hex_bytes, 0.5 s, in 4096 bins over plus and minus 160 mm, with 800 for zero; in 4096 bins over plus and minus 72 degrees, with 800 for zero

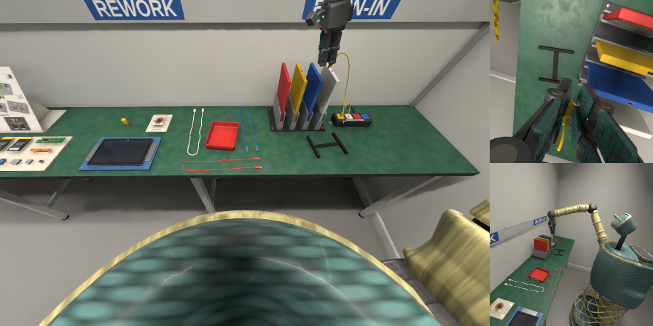R 286 249 627, 21 97 -7, 0 7 100, 11. Base. Camera 608, 0 81 58, 100 0 0

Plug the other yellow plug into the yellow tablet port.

ADBC2C7F779F5F6825FFF800800800
